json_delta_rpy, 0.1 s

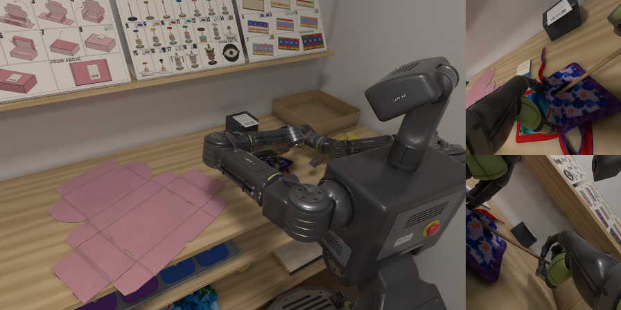R 582 -128 810, 76 6 -64, 57 40 71, 0, tips 20 36 107, 21 52 108, 7 45 63, -10 42 56, -22 42 51. L 502 36 767, 3 -3 -100, -89 -46 -1, 86, tips 15 3 125, 21 -98 126, 4 -98 125, -10 -38 59, -21 -38 55. Base. Camera -291 546 1466, 75 -34 -57, -40 -91 2

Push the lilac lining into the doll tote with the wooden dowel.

{"right": {"position": {"x": 0.5, "y": 0.1, "z": -0.1}}, "left": {"grip": 0.59, "thumb": {"thumb_x": 0.0, "thumb_y": -14.0, "thumb_z": 0.0}, "index": {"index_x": 0.0, "index_y": 12.0, "index_z": 2.0}, "middle": {"middle_x": 0.0, "middle_y": 9.0, "middle_z": 0.0}}}
